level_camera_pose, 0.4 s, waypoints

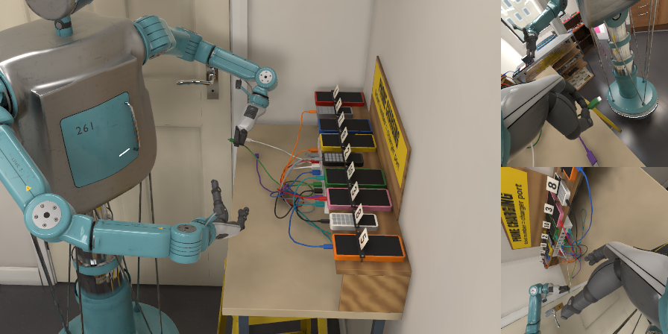R -45 871 1152, 7 -21 98, 58 80 13, 96, tips 15 -12 123, 21 106 124, 4 106 125. L -32 1002 1605, -22 97 5, 29 1 96, 0, tips 17 -39 106, 19 -53 108, 6 -44 66. Base. Camera 1072, 0 56 83, 100 0 0
R489718538507479598558580513096t500500500i500500500m500500500 L492750651478597505529501596000t500500500i500500500m500500500 B500500500

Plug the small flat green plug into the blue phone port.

L498746656475597493477501597000t502490494i502510494m500499498
